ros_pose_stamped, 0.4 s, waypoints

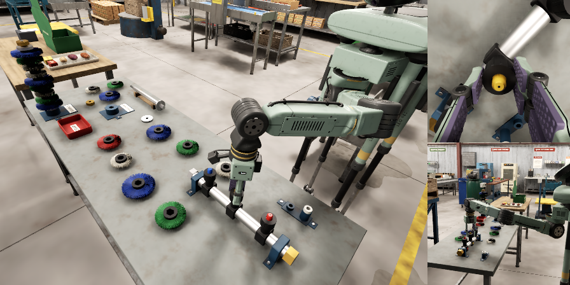R 829 126 114, 0 0 -100, -59 -81 0, 36. Base. Camera 1126 441 617, -44 -66 -61, -85 52 5
pose: {position: {x: 0.8295, y: 0.1264, z: 0.1139}, orientation: {x: -0.951, y: 0.309, z: -0.001, w: 0.001}}
gripper: {position: 0.0357}
base: {forward: 0.0000, left: 0.0000, turn_left: 0.000}

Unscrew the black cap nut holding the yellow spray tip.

pose: {position: {x: 0.8295, y: 0.1260, z: 0.1135}, orientation: {x: -0.951, y: 0.309, z: -0.001, w: 0.001}}
gripper: {position: 0.0469}
